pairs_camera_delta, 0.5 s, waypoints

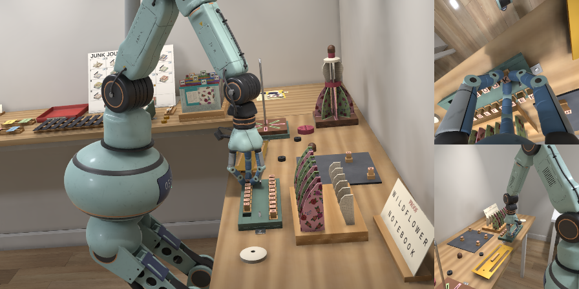R 84 94 1481, 8 95 31, 92 -18 34, 11, tips 0 -14 147, 11 6 146, -11 8 146. Base. Camera 604, -11 -94 -31

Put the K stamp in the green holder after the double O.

position x=+0 y=+0 z=+1 grip=+20 thumb thumb_x=+0 thumb_y=-14 thumb_z=-1 index index_x=+8 index_y=+5 index_z=-1 middle middle_x=-8 middle_y=+5 middle_z=-1 | base forward=+0 left=+0 turn_left=+0.0
